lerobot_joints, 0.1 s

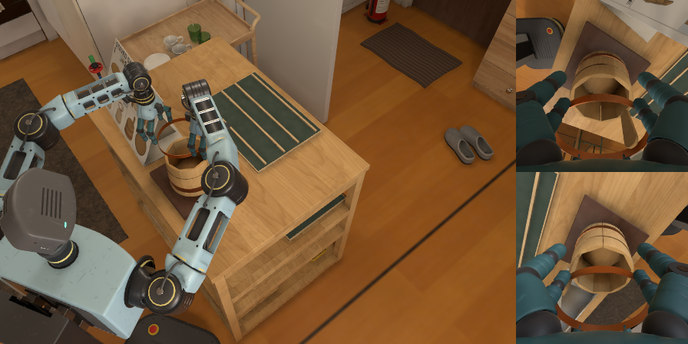R joints 108 13 -104 57 -69 90 44, 577 -76 263, -1 3 -100, -100 3 1, 80, tips 19 -48 131, 19 48 131, -19 49 131, -19 -49 131. L joints 105 16 -100 58 -73 92 39, 583 103 261, -1 -4 -100, 100 -4 -1, 80, tips 18 48 131, 19 -48 131, -19 -49 131, -19 49 131. Torso joints 765. Base. Camera -144 -574 1328, 52 23 -82, 35 -94 -5
{"right_j1.pos": 107.7, "right_j2.pos": 12.6, "right_j3.pos": -104.0, "right_j4.pos": 57.1, "right_j5.pos": -68.6, "right_j6.pos": 90.4, "right_j7.pos": 44.1, "right_grip.pos": 71, "right_thumb_x.pos": 18.6, "right_thumb_y.pos": -48.1, "right_thumb_z.pos": 131.2, "right_index_x.pos": 18.6, "right_index_y.pos": 47.7, "right_index_z.pos": 131.3, "right_middle_x.pos": -18.6, "right_middle_y.pos": 48.7, "right_middle_z.pos": 131.2, "right_ring_x.pos": -18.6, "right_ring_y.pos": -49.0, "right_ring_z.pos": 131.0, "left_j1.pos": 105.5, "left_j2.pos": 16.2, "left_j3.pos": -100.2, "left_j4.pos": 57.8, "left_j5.pos": -72.6, "left_j6.pos": 92.0, "left_j7.pos": 38.7, "left_grip.pos": 72, "left_thumb_x.pos": 18.5, "left_thumb_y.pos": 48.4, "left_thumb_z.pos": 130.8, "left_index_x.pos": 18.6, "left_index_y.pos": -47.9, "left_index_z.pos": 131.0, "left_middle_x.pos": -18.6, "left_middle_y.pos": -48.9, "left_middle_z.pos": 131.3, "left_ring_x.pos": -18.6, "left_ring_y.pos": 49.0, "left_ring_z.pos": 131.3, "t1.pos": 764.6, "forward.pos": 0.0, "left.pos": 0.0, "turn_left.pos": 0.0}

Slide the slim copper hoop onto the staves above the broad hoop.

{"right_j1.pos": 103.5, "right_j2.pos": 13.2, "right_j3.pos": -105.8, "right_j4.pos": 60.4, "right_j5.pos": -71.2, "right_j6.pos": 84.1, "right_j7.pos": 46.5, "right_grip.pos": 72, "right_thumb_x.pos": 18.6, "right_thumb_y.pos": -48.2, "right_thumb_z.pos": 131.2, "right_index_x.pos": 18.6, "right_index_y.pos": 48.6, "right_index_z.pos": 131.1, "right_middle_x.pos": -18.6, "right_middle_y.pos": 42.5, "right_middle_z.pos": 131.9, "right_ring_x.pos": -18.6, "right_ring_y.pos": -42.4, "right_ring_z.pos": 131.8, "left_j1.pos": 101.3, "left_j2.pos": 17.7, "left_j3.pos": -102.0, "left_j4.pos": 61.3, "left_j5.pos": -75.1, "left_j6.pos": 86.2, "left_j7.pos": 40.2, "left_grip.pos": 72, "left_thumb_x.pos": 18.4, "left_thumb_y.pos": 48.1, "left_thumb_z.pos": 130.5, "left_index_x.pos": 18.6, "left_index_y.pos": -48.0, "left_index_z.pos": 131.0, "left_middle_x.pos": -18.6, "left_middle_y.pos": -42.4, "left_middle_z.pos": 131.9, "left_ring_x.pos": -18.6, "left_ring_y.pos": 42.6, "left_ring_z.pos": 131.6, "t1.pos": 764.7, "forward.pos": 0.0, "left.pos": 0.0, "turn_left.pos": 0.0}
